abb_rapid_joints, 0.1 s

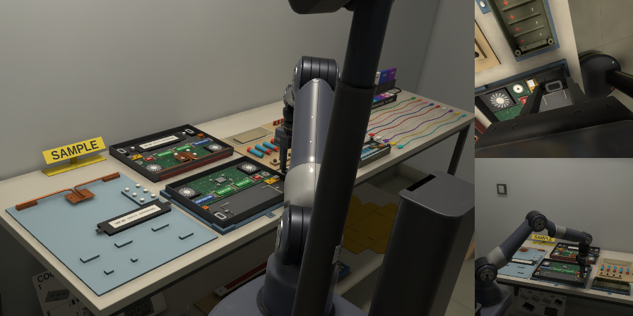R joints 48 57 55 -4 72 -137, 435 -438 80, -9 0 -100, -100 0 9, 51. Torso joints 492. Base. Camera -409 768 809, 59 -67 -44, -71 -70 10
MoveAbsJ [48.0,56.5,54.7,-3.8,72.4,-136.8], vmax, fine, tool0;
g_MoveTo 51.2;
Set_torso [491.7];
Set_base [0.0,0.0,0.0];

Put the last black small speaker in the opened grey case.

MoveAbsJ [48.1,57.5,55.5,-3.7,70.4,-136.9], vmax, fine, tool0;
g_MoveTo 43.2;
